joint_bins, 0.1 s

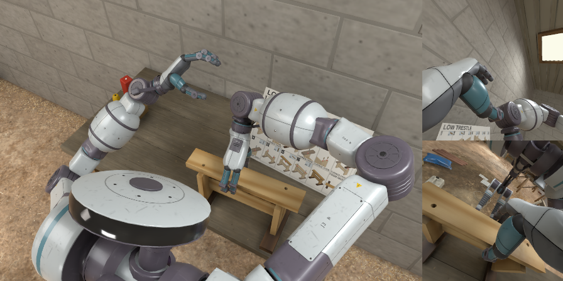R joints 138 22 -110 104 -41 88 68, 535 14 212, 0 -2 -100, -100 -5 0, 87, tips 21 4 153, 30 111 155, 5 112 155. L joints 55 47 -6 116 140 -31 -10, 655 191 473, -1 -100 1, -71 0 -71, 90, tips 21 -3 153, 29 -113 155, 6 -113 155. Torso joints 408. Base. Camera -73 -300 1222, 53 36 -77, 51 -86 -4

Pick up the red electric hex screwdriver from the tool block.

128 128 128 128 128 128 128 185 128 128 128 128 128 128 128 128 128 128 128 128 128 128 128 128 192 128 128 128 128 128 128 128 128 128 128 128 128 128
